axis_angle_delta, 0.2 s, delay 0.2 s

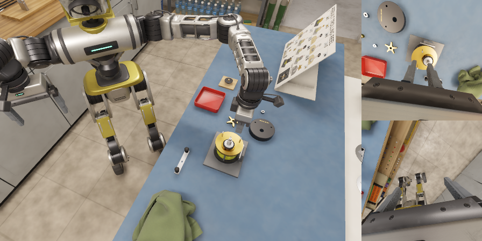R 344 -211 309, 0 0 -100, 0 -100 0, 110. L 521 362 183, 0 0 -100, 73 -68 0, 28. Base. Camera 862 25 793, -57 21 -79, 36 93 -2

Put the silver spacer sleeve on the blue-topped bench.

right position: 0.0 0.0 0.0
left position: 0.8 -3.3 -0.1; rotation: 0.00 0.03 1.00 0.5
base: 0.0 0.0 0.0
